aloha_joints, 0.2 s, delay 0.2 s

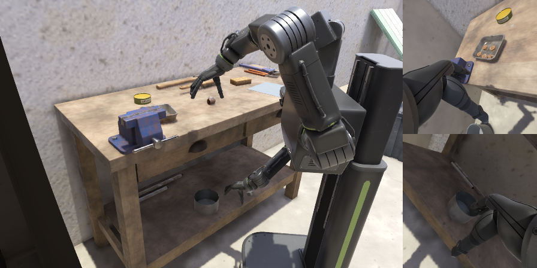R joints -29 32 -29 97 -45 -48 100, 268 -282 405, 13 -5 -99, 87 -47 14, 81, tips 12 -11 103, 18 89 104, 3 90 105, -10 90 102, -23 86 87. L joints 153 6 -111 104 112 -67 89, 405 -73 1026, 0 0 -100, -100 0 0, 81, tips 13 10 103, 18 -89 104, 3 -90 105, -11 -90 102, -24 -88 86. Torso joints 537. Camera 350 855 1342, 7 -89 -45, -100 -9 1
[2.663, 0.098, -1.942, 1.817, 1.957, -1.177, 1.555, 1.00, 0.013, 0.010, 0.103, 0.018, -0.089, 0.104, 0.003, -0.090, 0.105, -0.011, -0.090, 0.102, -0.024, -0.088, 0.086, -0.504, 0.558, -0.501, 1.694, -0.784, -0.837, 1.743, 1.00, 0.012, -0.011, 0.103, 0.018, 0.089, 0.104, 0.003, 0.090, 0.105, -0.010, 0.090, 0.102, -0.023, 0.086, 0.087, 0.537]

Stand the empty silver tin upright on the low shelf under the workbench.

done
